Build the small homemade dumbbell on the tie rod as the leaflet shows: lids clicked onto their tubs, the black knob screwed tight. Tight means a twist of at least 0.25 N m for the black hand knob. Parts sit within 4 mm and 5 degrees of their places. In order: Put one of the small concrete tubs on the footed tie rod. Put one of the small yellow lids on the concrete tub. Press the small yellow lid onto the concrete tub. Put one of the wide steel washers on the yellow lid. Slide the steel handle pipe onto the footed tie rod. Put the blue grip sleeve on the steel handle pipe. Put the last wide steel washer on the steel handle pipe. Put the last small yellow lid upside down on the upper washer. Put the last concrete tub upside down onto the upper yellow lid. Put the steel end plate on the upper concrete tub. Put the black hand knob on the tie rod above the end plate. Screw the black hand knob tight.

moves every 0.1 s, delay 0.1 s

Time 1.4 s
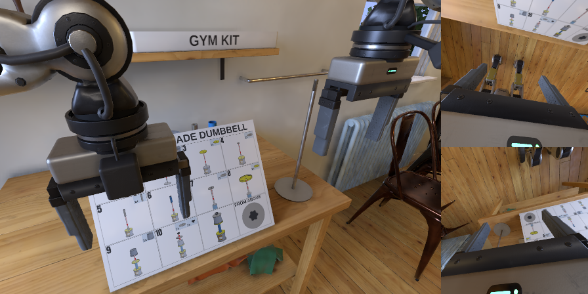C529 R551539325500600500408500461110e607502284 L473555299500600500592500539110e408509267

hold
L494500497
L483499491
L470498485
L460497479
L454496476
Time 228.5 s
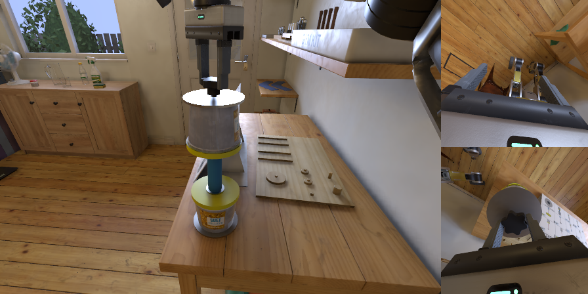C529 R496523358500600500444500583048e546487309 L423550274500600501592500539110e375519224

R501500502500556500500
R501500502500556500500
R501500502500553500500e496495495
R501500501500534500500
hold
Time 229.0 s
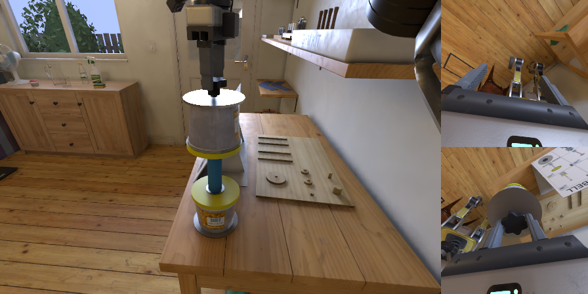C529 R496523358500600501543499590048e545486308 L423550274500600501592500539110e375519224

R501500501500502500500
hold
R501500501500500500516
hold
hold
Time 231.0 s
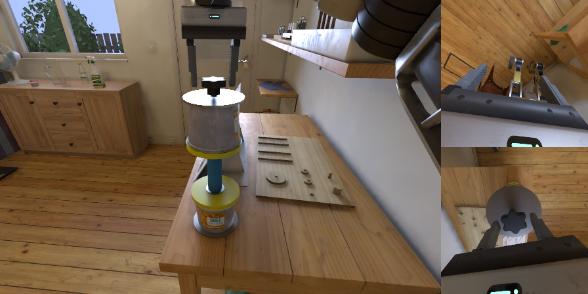C529 R496523358499600500403499477064e547492313 L423550274500600500592500540110e375519224

R500500500500441500500
R500501500500440500500e499503502
R500501500500440500500
R500499500501440500500
R500500500501441500500e499503502
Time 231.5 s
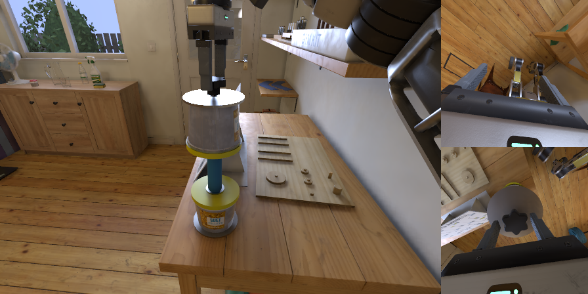C529 R496523358499600499477499403064e547495315 L423550274500600501592500539110e375519224

R500500500500441500500
R500500500500440500500
R500500500501440500500e500502502
R501500500501441500500e502496498
R500500500500441500500
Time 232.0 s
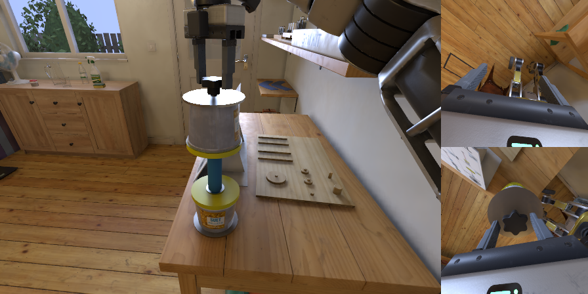C529 R496522358500600499577499436064e546497316 L423550274500600500592500539110e375519224

R500500500500444500460e500500501
R500501500500465500460
R500500500501488500460
R500500500500498500490
R500500500500504500490
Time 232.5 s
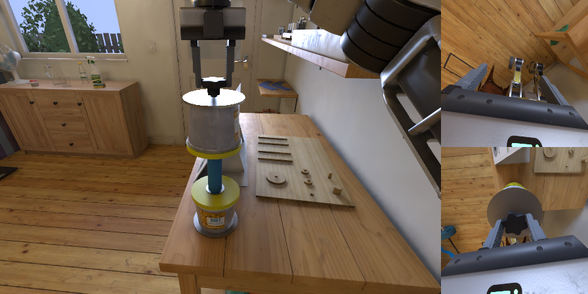C529 R496523358501600500600499506049e547496316 L423550274500600501592500539110e375519224

R500500500500523500490
R500500500500544500500
R500500500500554500500e500495497
R500500500500555500500
R500500500500555500500
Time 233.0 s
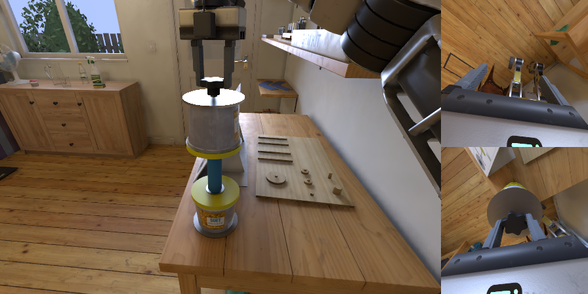C529 R496523358501600499589499454048e547496315 L423550274500600500592500539110e375519224

R499500500500556500500e499496498
R499500500500556500500
R499500501500556500500
R499500501500556500500e498494497
R499500501500556500500
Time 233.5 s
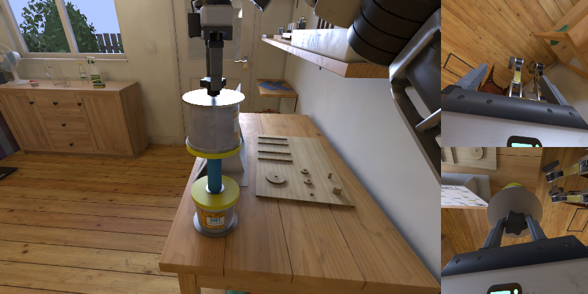C529 R496523358500600499506499400048e547494314 L423550274500600501592500539110e375519224

R499500501500556500500
R499499502499556500500e498494496
R499499502499556500500
R499500502500556501500
R499499502501556501500e499494496
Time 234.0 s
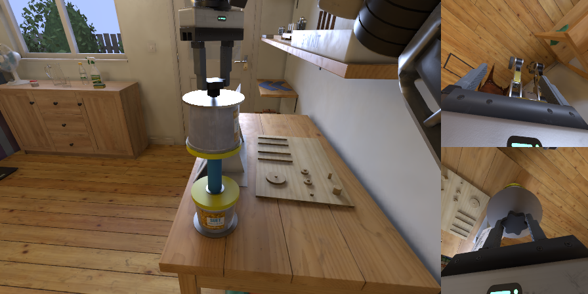C529 R496523358500600499417500444048e547491313 L423550274500600501592500539110e375519224

R499499503500556500500
R499499503500556500500e498495494
R500499503501556500500
R500499503501556500500e498493494
R500499503501556500500
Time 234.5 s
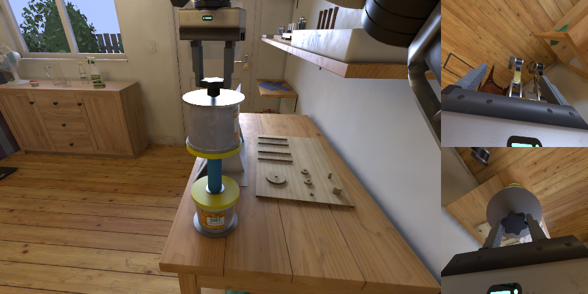C529 R496523358499600500410500543048e546488311 L423550274500600501592500540110e375519224

R501499502500556500500
R501499502500556500500
R501499502500556500500e500502501
R501499502500556500500
R501499502500556500500
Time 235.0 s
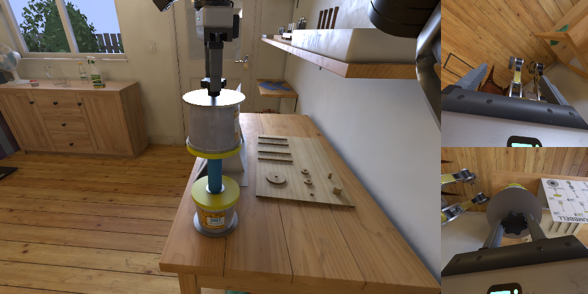C529 R496523358500600501491499600048e546487309 L423550274500600501592500539110e375519224

R501499501500552500500
R501499501500533500500
hold
R501499501500502500500
hold
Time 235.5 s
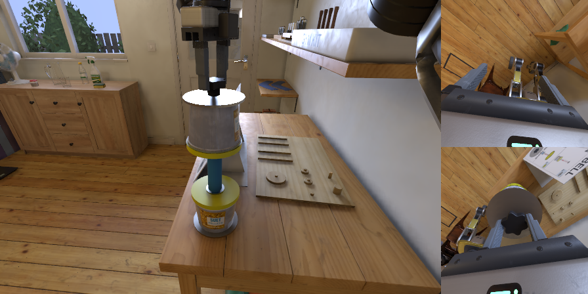C529 R496523358500600501558499582048e545486308 L423550274500600501592500539110e375519224

R501499501500500500516
hold
hold
hold
R500500500500496500500
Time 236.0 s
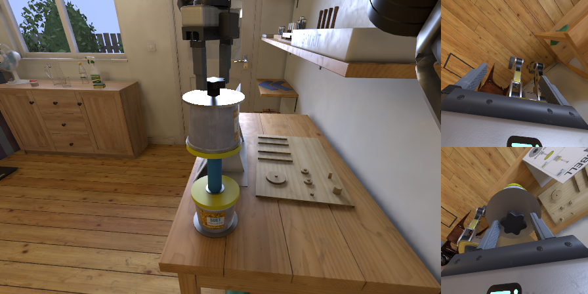C529 R496523359500600501558499581064e545486308 L423550274500600501592500539110e375519224

R500500500500475500500e500500500
R500500500500453500500
R500500500500443500500
R500501500500441500500e503505505
R500501500500440500500
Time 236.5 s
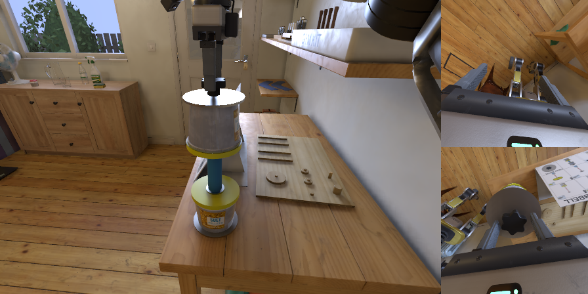C529 R496523359500600501505499600064e546487310 L423550274500600500592500539110e375519224

R500500500500440500500
R500500500500440500500e502505504
R500500500500441500500
R500499499501441500500
R500500500500441500500e500507504
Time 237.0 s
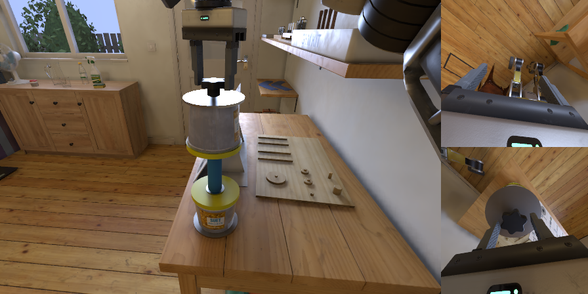C529 R496523358499600500412499548064e547491312 L423550274500600501592500539110e375519224

R500501500500440500500
R499500500500440500500e499504502
R500500500500441500500
R500500500500441500500
R501500500501440500500e500504503
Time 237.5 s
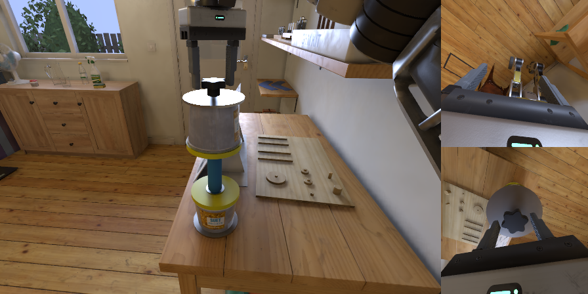C529 R496523358499600499418499443064e547494314 L423550274500600501592500540110e375519224

R500500500501440500500
R500500499500440500500
R500500500500441500500e498503502
R500500501500441500500
R500500500501440500500
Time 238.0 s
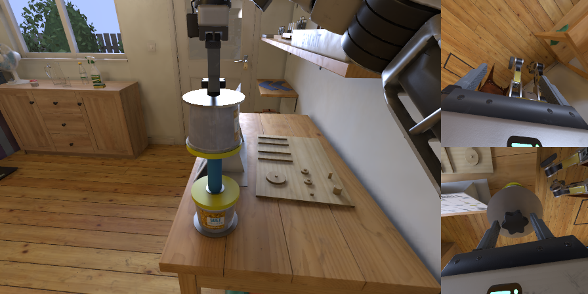C529 R496523358500600499514499401064e547496316 L423550274500600500592500539110e375519224

R500501500501440500500e501500500
R500500500500441500500e501495497
R500499499500441500500
R500500500500444500460
R500501501500465500460
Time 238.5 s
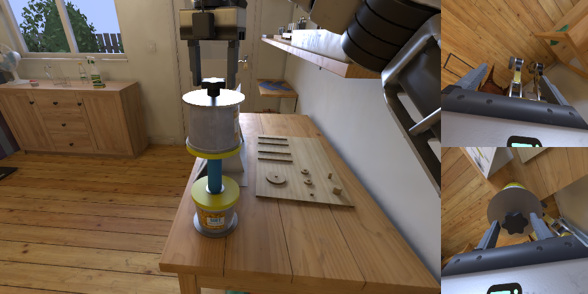C529 R496523358501600500595499469064e547496316 L423550274500600501592500539110e375519224

R500500500500487500460
R500500500500498500490
R500500500500504500490
R500500500500525500490e501495496
R500500500500546500500
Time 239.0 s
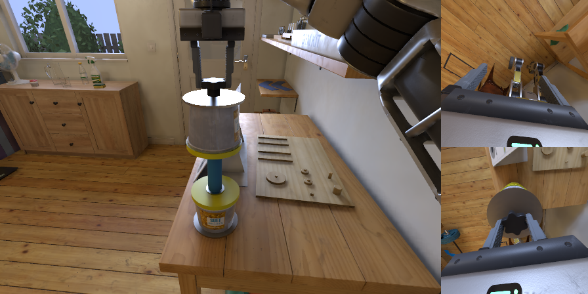C529 R496523358501600500600499498048e547498317 L423550274500600500592500539110e375519224

R500500500500556500500
R500500500500558500500
R499500500500559500500e500495497
R499500500500559500500
R499500500500558500500
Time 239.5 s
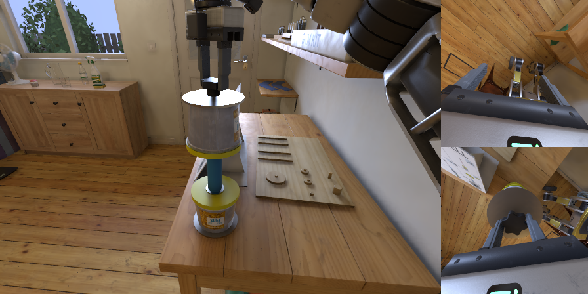C529 R496523358500600499554499416048e547495315 L423550274500600501592500540110e375519224

R499500501500558500500e499494496
R499500501500559500500
R499500501499559500500
R499500502499559500500e498494496
R499500502500559500500
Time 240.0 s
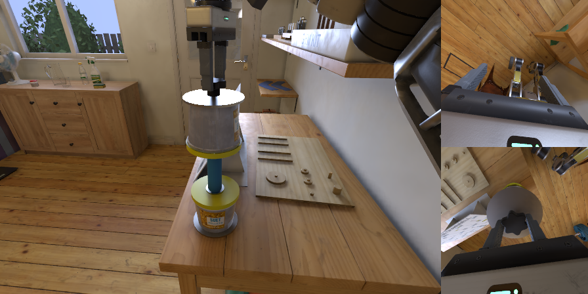C529 R496523358500600499450499413048e547493314 L423550274500600501592500539110e375519224

R499500502500558501500
R499500502500558500500e499495496
R499500503500559500500
R499500503501559500500
R500500503501559500500e498493494
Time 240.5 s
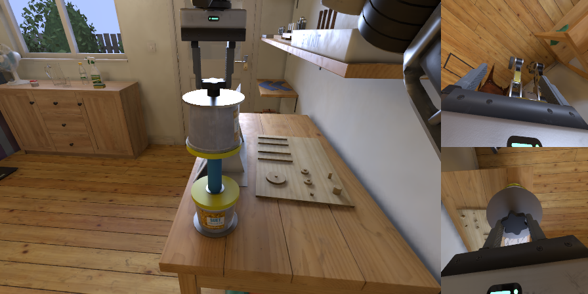C529 R496523358499600499400499503047e547490312 L423550274500600501592500539110e375519224

R500500503500559500500
R500500503500559500500
R501500503500559500500
R501500502500559500500
R501500502500558500500
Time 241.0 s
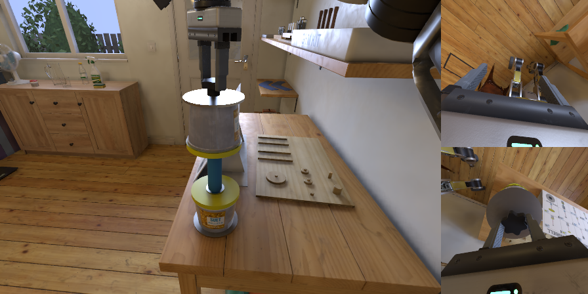C529 R496523358499600500457499590047e546487310 L423550274500600501592500540110e375519224

R501500502500558500500
R501500502500555500500e495494495
R501499501500535500500
R501499501500513500500
hold
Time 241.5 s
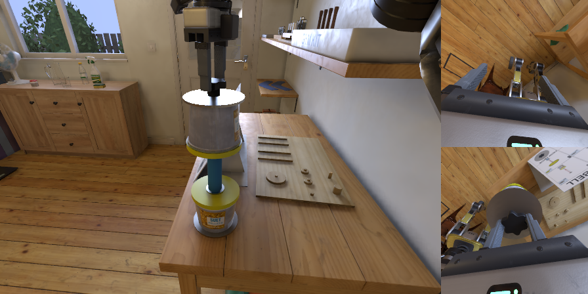C529 R496523358500600501548499588047e545485307 L423550274500600501592500539110e375519224

hold
R501499501500500500517
hold
hold
hold
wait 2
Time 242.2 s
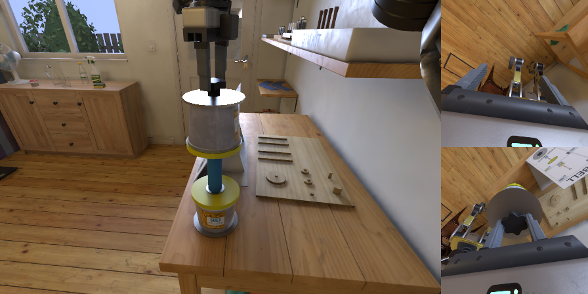C529 R496523358500600501550499587061e545485307 L423550274500600501592500539110e375519224

R500500500499495500500
R500501499500475500500
R500501500500454500500
R500500500500443500500e503505505
R500500500500441500500
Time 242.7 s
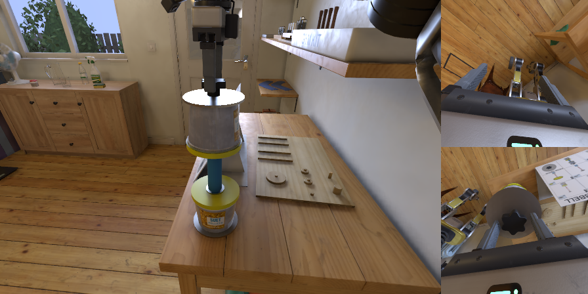C529 R496523358500600501506499600064e546486309 L423550274500600501592500539110e375519224

R500500500500441500500
R500501500500441500500e502505504
R500500500500441500500
R500499500501441500500
R500500500500441500500e501506504
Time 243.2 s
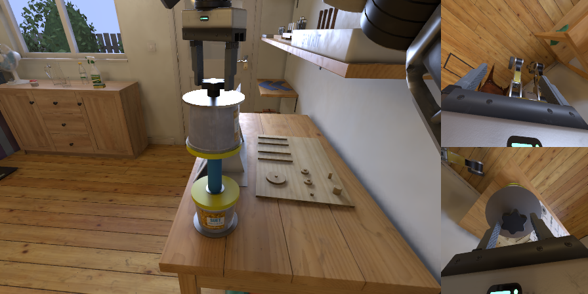C529 R496523358499600500413499550064e547489311 L423550274500600501592500539110e375519224

R500501500500441500500
R500500500500441500500
R500500500500442500500e499504502
R500500500500442500500
R500500499501441500500
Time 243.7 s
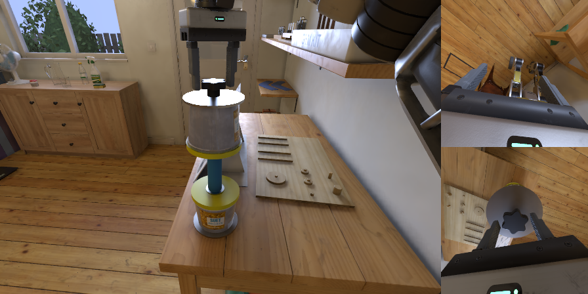C529 R496523358499600499416499446064e547493313 L423550274500600500592500540110e375519224

R500500500501441500500e500504503
R500500500500441500500
R500500500500441500500
R500501500500441500500e499503502
R500500500500441500500
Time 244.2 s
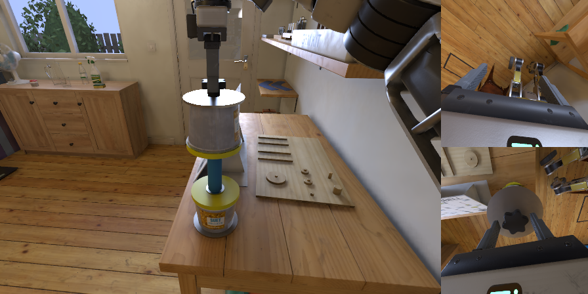C529 R496523358500600499510499401064e547496315 L423550274500600500592500539110e375519224

R500499500501441500500
R500500500501441500500e500503502
R500500500500441500500
R500500500500441500500e500497498
R500501500500445500460
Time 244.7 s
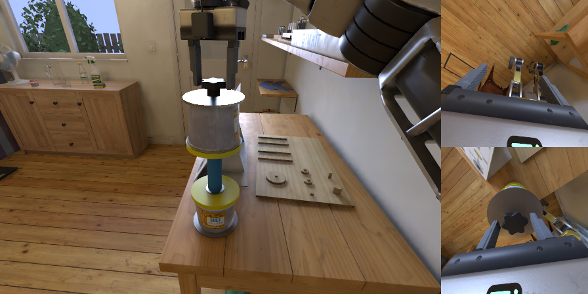C529 R496523358501600499593499464064e547497316 L423550274500600501592500539110e375519224

R500500500500465500460
R500500500500487500460
R500500500500498500490
R500500500500504500490
R500500500500524500490
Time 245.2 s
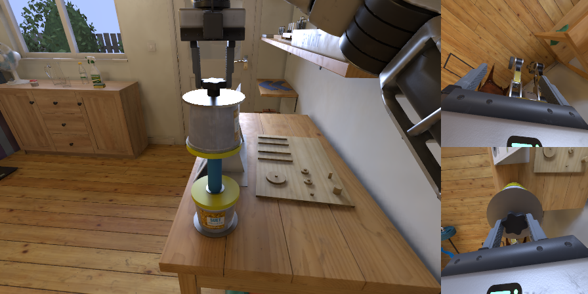C529 R496523358501600500600499505049e547497316 L423550274500600501592500539110e375519224

R500500500500545500500e501495497
R500500500500555500500
R500500500500557500500
R500500500500557500500e500495497
R499500500500557500500
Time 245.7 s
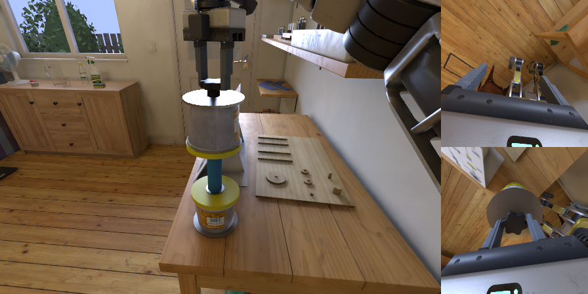C529 R496523358501600499568499427049e547496315 L423550274500600500592500539110e375519224

R499500500500557500500
R499500501500556500500e499495497
R499500501500556500500
R499500501500557500500
R499500501500557500500e498494496
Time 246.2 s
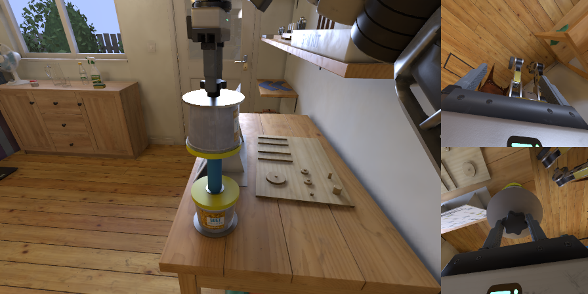C529 R496523358500600499471499404049e547493314 L423550274500600501592500540110e375519224

R499500502500557500500
R499500502500557500500
R499500502500557500500e498493496
R499500502500557500500
R499500503500557500500
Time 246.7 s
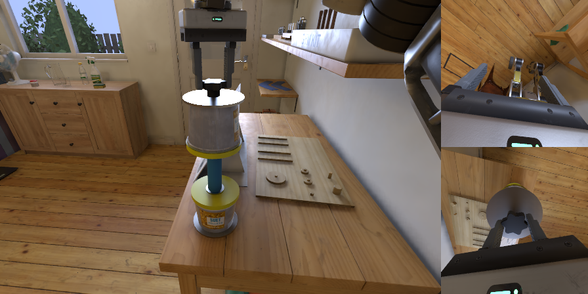C529 R496524358500600500402500479049e547490312 L423550274500600501592500539110e375519224

R500500503500557500500e497494494
R500500503500557500500
R500500503500557500500
R500500503500557500500
R501500502500557500500
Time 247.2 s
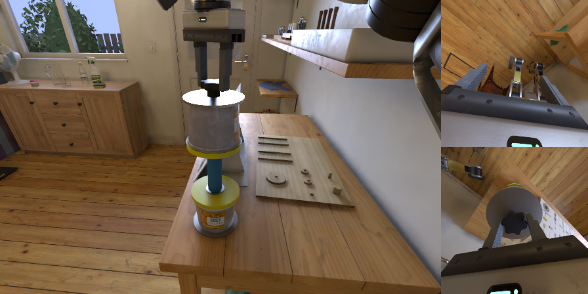C529 R496524358500600500433499575049e546487310 L423550274500600501592500540110e375519224

R501500502500557500500e501501501
R501500502500557500500
R501500502500554500500
R501500501500534500500
R501500501500513500500
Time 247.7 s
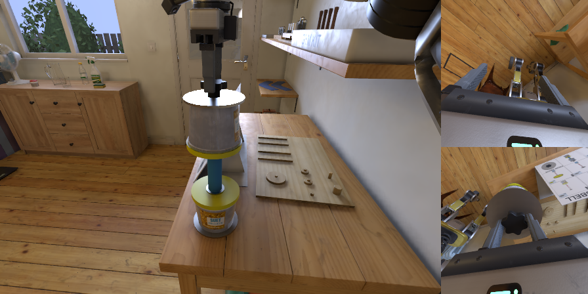C529 R496524358500600501526499596049e546487309 L423550274500600501592500539110e375519224

hold
hold
R501500501500500500515
hold
hold
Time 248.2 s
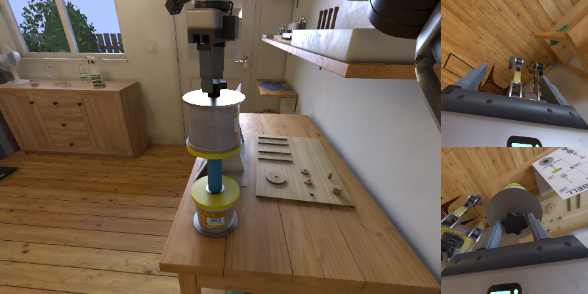C529 R496524358500600501531499595064e546486309 L423550274500600500592500539110e375519224

hold
R500500500500496500500
R500500500500475500500
R500500500500453500500e502503503
R500500500500443500500
